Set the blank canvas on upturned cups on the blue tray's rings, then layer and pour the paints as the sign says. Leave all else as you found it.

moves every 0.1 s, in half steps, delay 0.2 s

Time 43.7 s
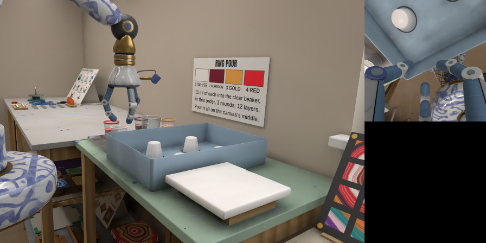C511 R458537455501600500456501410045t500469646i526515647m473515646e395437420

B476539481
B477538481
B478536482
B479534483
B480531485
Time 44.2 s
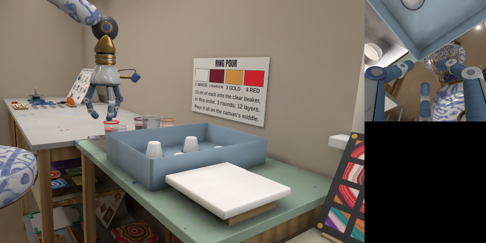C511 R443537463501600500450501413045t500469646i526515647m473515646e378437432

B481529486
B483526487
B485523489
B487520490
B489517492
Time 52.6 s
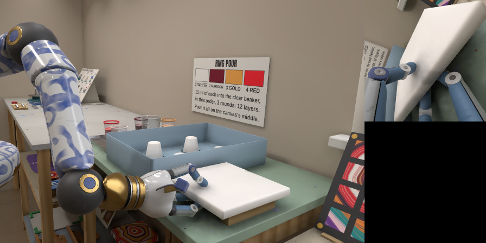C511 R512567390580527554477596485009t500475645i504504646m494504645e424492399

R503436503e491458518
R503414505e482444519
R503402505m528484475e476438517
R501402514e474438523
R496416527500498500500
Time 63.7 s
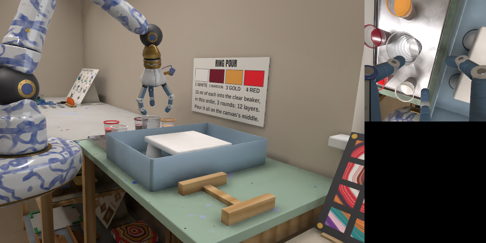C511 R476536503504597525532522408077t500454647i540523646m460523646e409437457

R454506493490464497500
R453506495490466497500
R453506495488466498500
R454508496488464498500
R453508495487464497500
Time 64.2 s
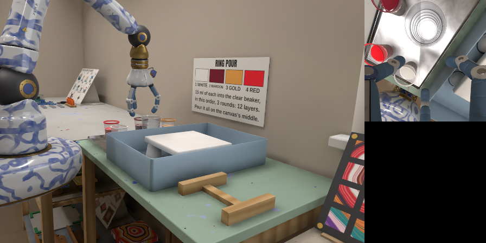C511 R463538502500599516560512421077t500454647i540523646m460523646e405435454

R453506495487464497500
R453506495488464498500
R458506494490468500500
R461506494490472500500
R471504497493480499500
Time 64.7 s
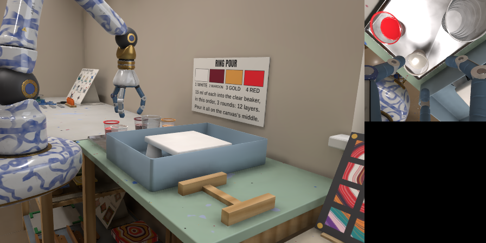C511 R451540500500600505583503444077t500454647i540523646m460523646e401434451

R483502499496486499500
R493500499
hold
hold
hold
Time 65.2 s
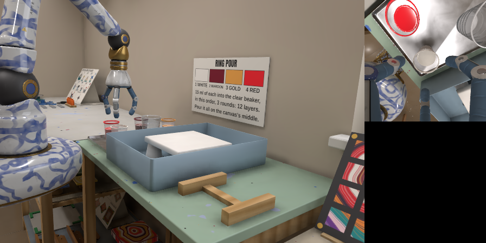C511 R445541500500600500590500456077t500454647i540523646m460523646e399433449

R504510495500498500500
R505522491
R503542493
R500558497
R500568500
R500566500t500503500i498499500m502499500
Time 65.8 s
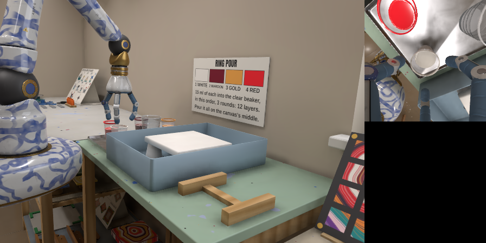C511 R446547498500600500590500457077t500454647i540523646m460523646e401434452

R500552500t500505500i496497500m504498500
R500534500t500505500m504498500
R500516500t500504500i496497500m504498500
Rt500503500i496498500m504498500
Rt500507499i492496499m508495499
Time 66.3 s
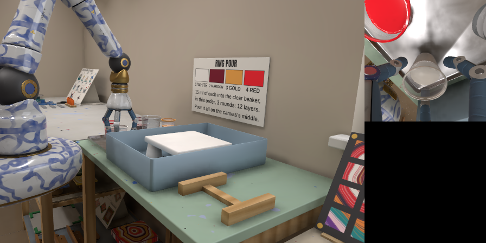C511 R446561498500600500590500457069t500458647i537521646m463521646e405437462

Rt500503500i497498500m503498500
Rt500505500i496498500m504498500
Rt500504500i497498500m503498500
Rt500505500i496498500m504498500
Rt500505500i496498500m503498500
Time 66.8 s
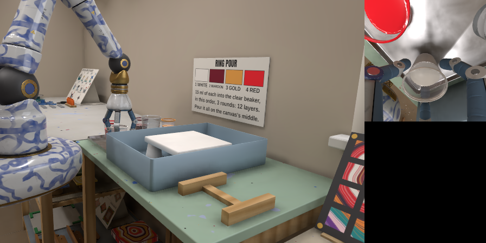C511 R446561498500600500590500457055t500465647i531518646m469518646e405437462

Rt500505500i496498500m503498500
Rt500499500i501500500m503498500
Rt500503499i498498499
Rt500506498i493495498m506496498
Rt500510497i488493497m510495497
Rt500510497i488493496m510494496
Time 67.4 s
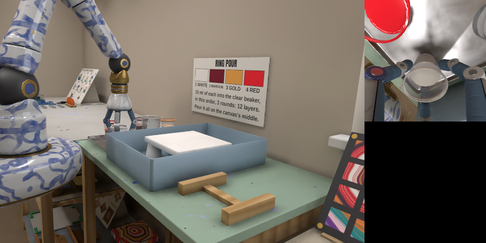C511 R446561498500600500590500457049t500468647i529517646m473516646e405437462

hold
Ri490494496
hold
hold
R500486500
R500472500
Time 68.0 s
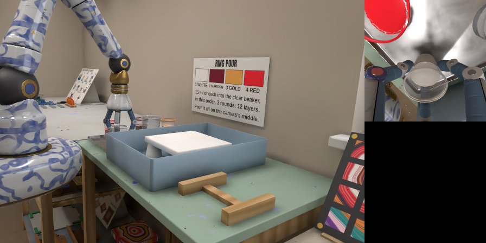C511 R446561498500600500590500457045t500469646i527516646m474515646e405437462

R503450503502502501500
R505434507503502505500
R512424517508508509500
R520428529513514516500
R527446540516518521500
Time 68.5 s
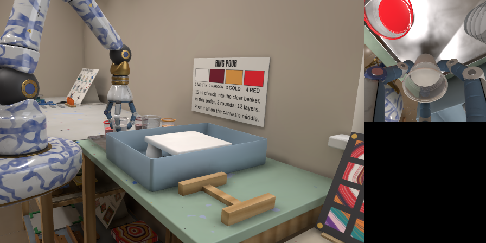C511 R446551499499600501590502456045t500470646i527516646m474515646e403435456

R530466545520520524500
R532476546520522524500
R532480546521522525500
R532482546522520523500
R530482545522520523500
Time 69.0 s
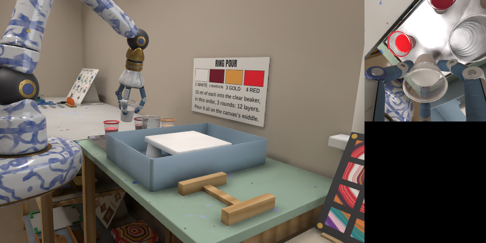C511 R453539509483597517579524444045t500470646i527516646m474515646e407436457

R530480545520522524500
R530482545520522524500e534520528
R529482547522522523500
R529486544522522523500
R524510535518518519500
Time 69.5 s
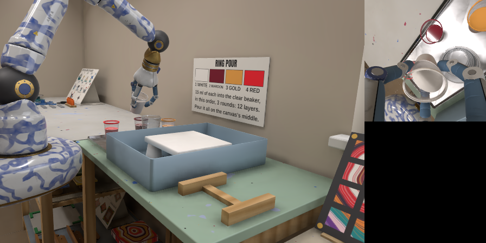C511 R460534522468587539559550437045t500470646i527516646m474515646e417441464

R517536524514512514500
R508536512519506515500
R504522501526502519500
R502508494529502518500
R502502494526500516500
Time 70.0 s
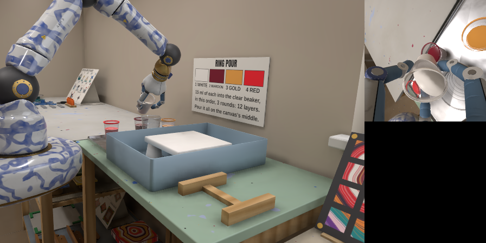C511 R465537531460573556541569440045t500470646i527516646m474515646e427447469

R501500496518500512500
R501500498514500509500
hold
hold
hold
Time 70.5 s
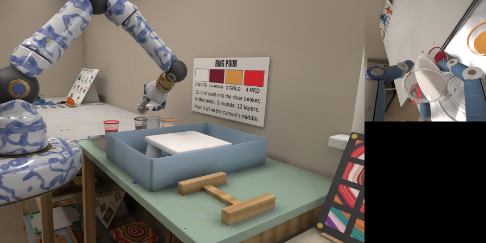C511 R466538530452555569531584455045t500470646i527516646m474515646e435452468

hold
hold
hold
hold
R501500498508500506500
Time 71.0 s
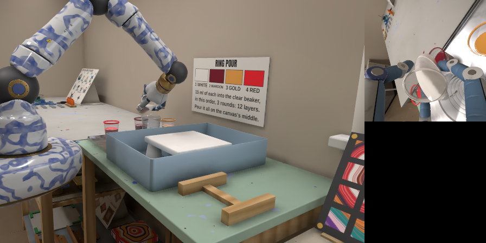C511 R465538530452554570530584456045t500470646i527516646m474515646e436452468

R503500497512500507500
R501500498500500500500
R497498503483500489500
R495496506474500481500
R496496505471500482500
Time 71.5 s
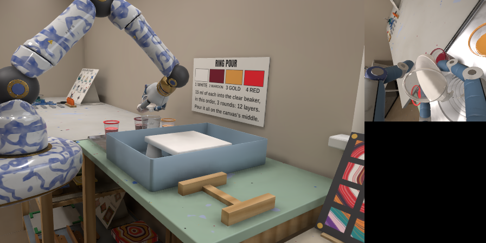C511 R466538530451550571528586458045t500470646i527516646m474515646e437453468

R496488502471500482500
R494478501472498480500
R490468490478494480500
R485466475483488483500
R477484461482484481500
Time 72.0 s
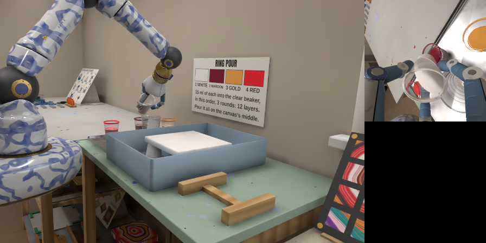C511 R465536530461573556542568440045t500470646i527516646m474515646e426447468

R470506455480480476500
R467516452479476475500
R468518451478476477500
R468518451476476475500
R468520451477478474500
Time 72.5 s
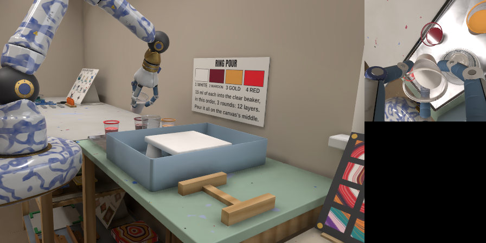C511 R459534520470588537562547438045t500470646i527516646m474515646e415440463

R468518451477478474500
R468518451478476477500
R466520449478476477500
R468526454478478477500
R473546463482484481500
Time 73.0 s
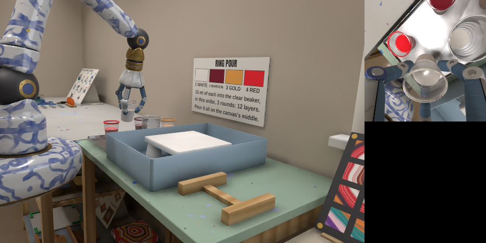C511 R451539507486598514582519447045t500470646i527516646m474515646e405435456

R483570476487488487500
R492574488
R498564496
R501544498
R500530500i490493497m510494497
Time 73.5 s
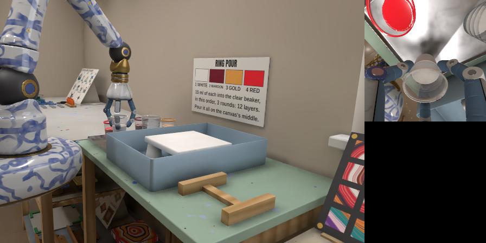C511 R446553498499600500590501457045t500470646i527516646m474515646e403435457

R500514500t500503498i495496498m504498498
R500504500t500492500i506503500m494504500
R500500500t500485500i513507500m487508500
Rt500484501i514508501m486508501
Rt500490500i509505500
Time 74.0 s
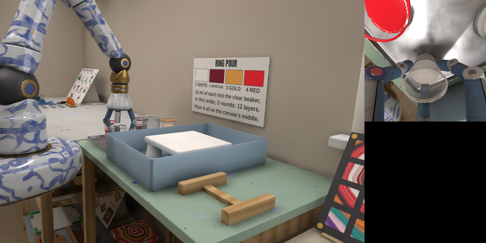C511 R446561498499600500590501457048t500468646i528516646m472516646e406437462

Ri504502500m496502500
hold
hold
Rt500501500
hold
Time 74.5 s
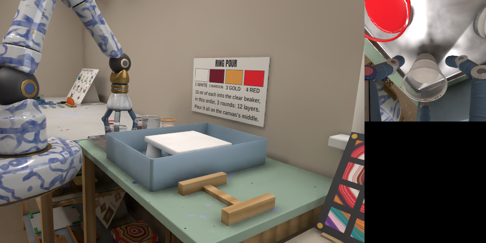C511 R446561498499600500590501457078t500452646i541523646m460523646e406437462

hold
R500486500
R500470500
R500444500
R502426507500502500500
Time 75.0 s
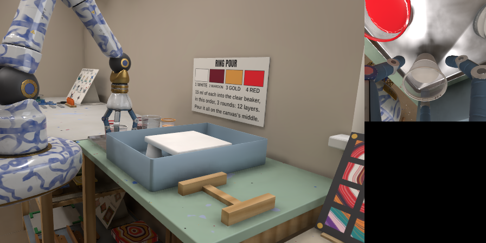C511 R446560498499600500590501457077t500453646i541523646m460523646e405437461

R507420529498510499500
R517430555498520499500
R526456583500528500500
R530480599500534500500e514524578
R534494607500536500500
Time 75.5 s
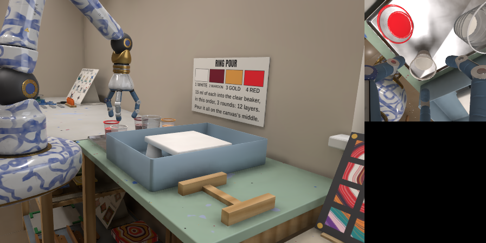C511 R448542504500600500587500451077t500453646i541523646m460523646e401435454

R533496609500536500500
R534500605501536498500
R530508599501534498500
R524528576501526498500
R515544548501516498500
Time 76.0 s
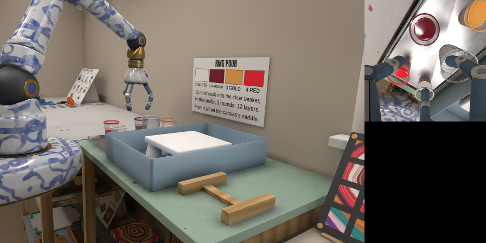C511 R456539531500600499567500426077t500453646i541523646m460523646e406443476

R508544522
R504534508503502500500
R502518501
R501506498
hold
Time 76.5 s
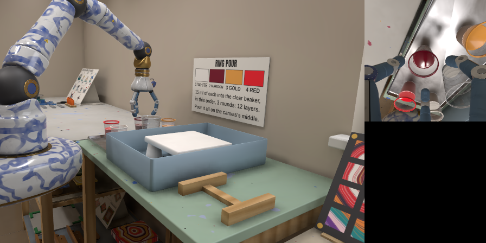C511 R460548543500600500557499418077t500453646i541523646m460523646e410452488

R500500500500500500500
hold
R496510502
R493522502
R496540502
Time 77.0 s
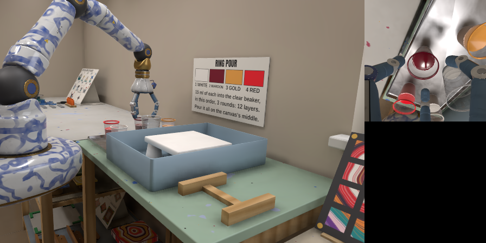C511 R460549543500600500557500418077t500453646i541523646m460523646e410452488

R499554502t500503500i498499500m502499500
R500550500t500505500i496498500m504498500
R498534499t500505500
R498514499t500504500i496498500m504498500
Ri497498500m503498500
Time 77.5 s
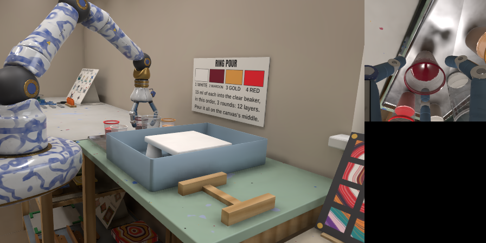C511 R459559543500600500557500418074t500456646i539523646m461523646e411455491

R500500500t500506499i492496499m508495499
Rt500504500i497498500m503498500
Rt500504500i496498500m504498500
Rt500504501i497498501m503498501
Rt500504500i496498500
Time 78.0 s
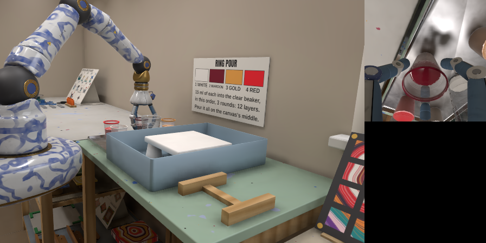C511 R459561543500600500557500418058t500463646i532519646m468518646e411456492

Rt500505500i496498500m504498500
Rt500501500i496497500m505497500
Ri500499500m505497500
Rm504497500
Rt500502499i498498499m502499499
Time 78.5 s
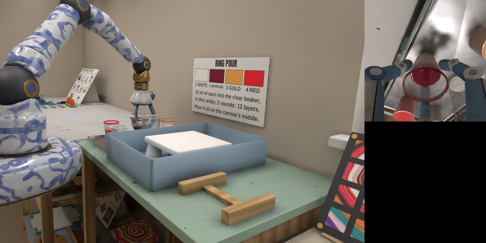C511 R459561543500600500557500418049t500467647i529517647m472516647e411456492

Rt500506499i492495498m505497498
Rt500510497i488493496m509495496
Rt500510497i487493496m510494496
hold
Rm510495496
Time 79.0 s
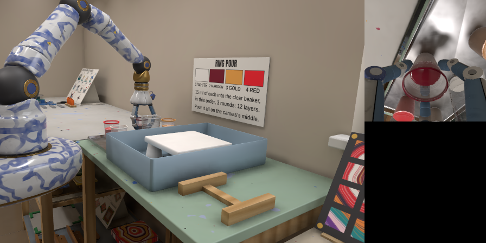C511 R459561543500600500557500418046t500468647i528516647m475514646e411456492

hold
Ri489492496
hold
R500498500
R500486500
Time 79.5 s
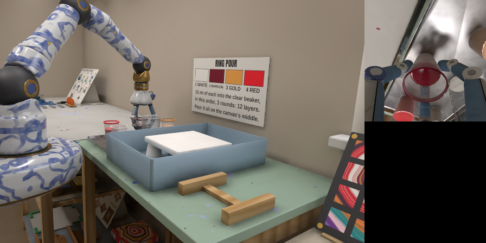C511 R459561543500600500557500418045t500468646i527516646m475514646e411456492

R500472500
R501454496503500503500
R503440493508500506500
R509440486516500513500
R511450480525500517500
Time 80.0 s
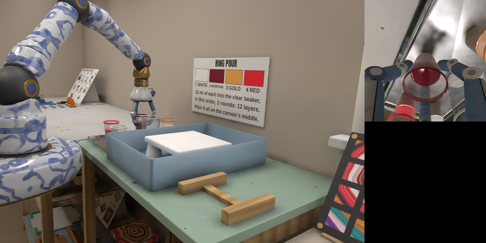C511 R459556543500600501557501418045t500468646i527516646m475514646e411454490

R513466477529500521500
R513474474532500521500
R515480476534500522500
R515480476532500524500
R515480476532500524500
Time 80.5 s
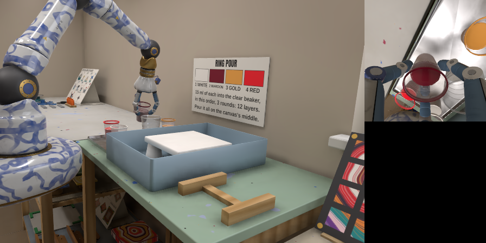C511 R461545538485596522555526421045t500468646i527516646m475514646e416447477

R513480474532500524500
R513482474534500522500
R512486479531500522500
R509492486531500522500
R505498491531500522500
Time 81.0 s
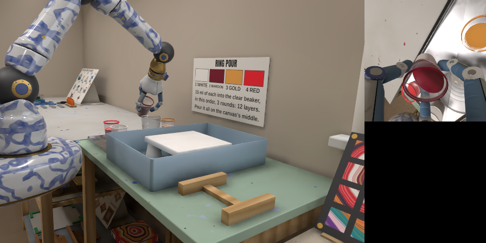C511 R464539533467581548546558433045t500468646i527516646m475514646e425445467

R504502495530500520500
R504502495526500519500
R503502497520500514500
R503500497514502509500
hold
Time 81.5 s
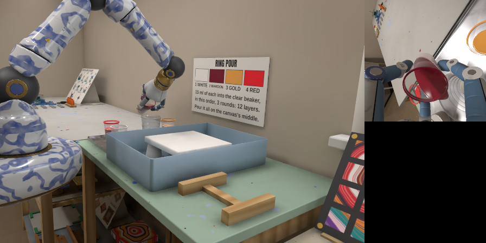C511 R465538531454559567533581452045t500468646i527516646m476514646e436450464

R500500500502500501500
hold
R500500500
hold
hold
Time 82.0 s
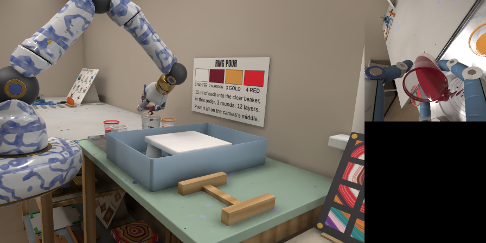C511 R465538531452553570530585456045t500468646i527516646m476514646e439452463

hold
hold
hold
hold
hold
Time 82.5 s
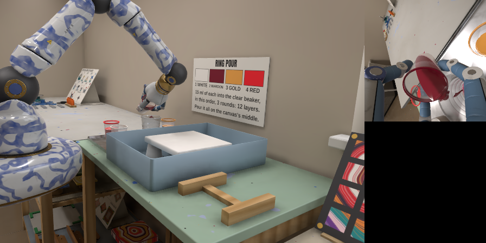C511 R465538531452553570530585456045t500468646i527516646m476514646e439452463

hold
R500498500497500497500
R499498502493500497500
R496498502485500490500
R496500502479500485500
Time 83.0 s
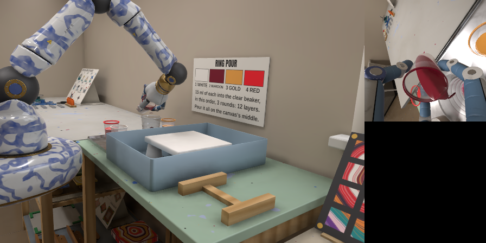C511 R465538531453554570530584456045t500468646i527516646m476514646e438451463

R495498503474498481500
R496498505470500480500
R494502511468500479500
R490506515468500479500
R489512520468500479500
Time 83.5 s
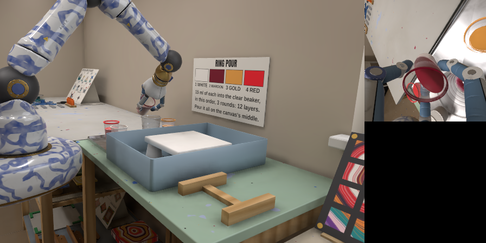C511 R465538531460572557540570441045t500468646i527516646m476514646e430447465

R490514522469500478500
R488516524469500478500
R485516524471500479500
R485518524470500480500
R488518524468500479500
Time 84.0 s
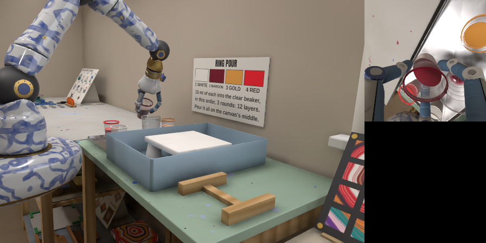C511 R463542536476591534551542425045t500468646i527516646m476514646e421445471

R488518524468500479500
R487520523471500479500
R488534518477500481500
R491548514483500486500
R498552506491500492500
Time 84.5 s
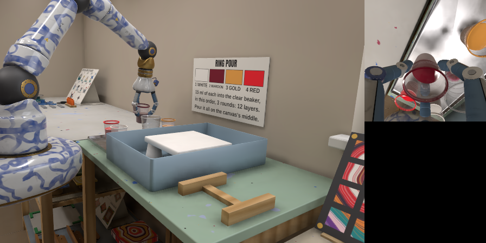C511 R460547541494599508556510418045t500468646i527516646m476514646e413450483

R500548500
R498536499
R500524500i489493496m510494497
R500512500t500503499i494496498m504498499
Rt500493500i505503500m493505500
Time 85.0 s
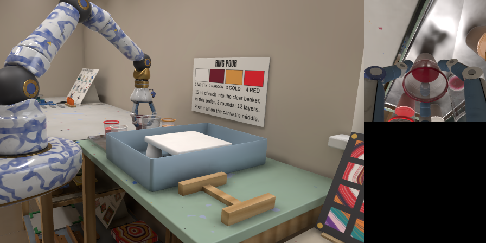C511 R459559543500600500556500417045t500468646i527516646m476514646e412455491

R500500500t500486500i512507500m485509500
R500500500t500485500i513507500m484510500
Rt500491500m489506500
hold
Rm499501500
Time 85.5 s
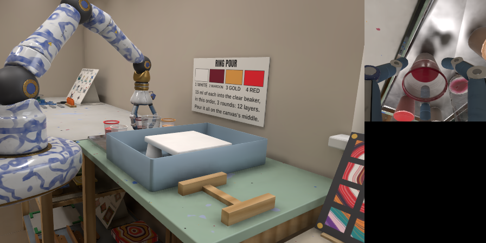C511 R459561543500600500556500417069t500456646i536521647m464521646e413456491

hold
hold
R500488500
R500474500
R500450500
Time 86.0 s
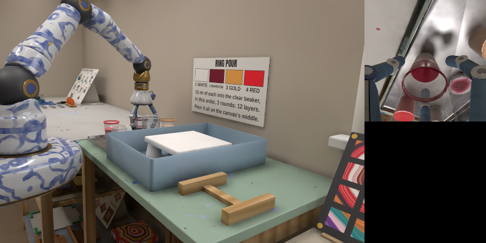C511 R459561543500600500556500417078t500453646i541524646m459524646e413456491

R503430500500498500500
R517418498499492502500
R535420498499486502500
R558446498500478500500
R579478497500470500500
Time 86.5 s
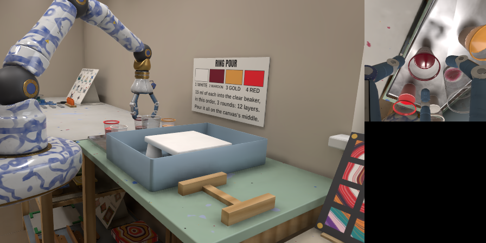C511 R460547543500600500558500419078t500453646i541524646m459524646e411452487

R591506496500466500500
R592520497502464501500
R577530498502470501500
R558534498501478498500
R531532500501488498500
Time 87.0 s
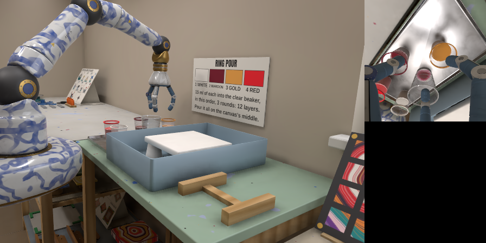C511 R480542542499600500578500437078t500453646i541524646m459524646e424458488

R511526499501494498500
R503516500
hold
hold
hold
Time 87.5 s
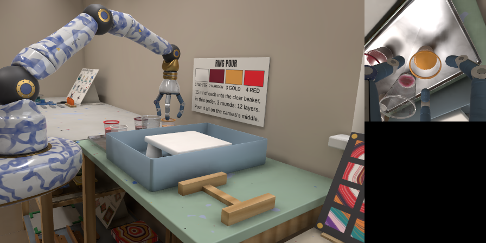C511 R488549542500600500584500446078t500453646i541524646m459524646e430464490

R500508500
R500522500
R499540502500502500500
R499550502t500503500i498499500m502498500
R499544502t500505500i496498500m504497500
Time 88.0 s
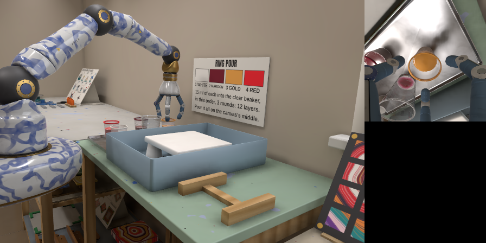C511 R488551542500600500584500446078t500453646i541524646m459524646e430465490

R500530500
R500514500t500505500i496498500m504498500
R500504500t500501500i498499500m502499500
Rt500505499i493496499m507496499
Rt500504500i496498500m504498500
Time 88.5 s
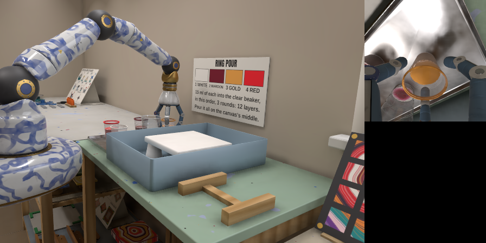C511 R488561543500600500584500445069t500458646i537522647m463521646e431468492

Rt500504500i496498500m504498500
Rt500504501i496498501m503498501
Rt500504500i496498500m504498500
Rt500504500i496497500m504498500
Rt500505500i496497500m504498500
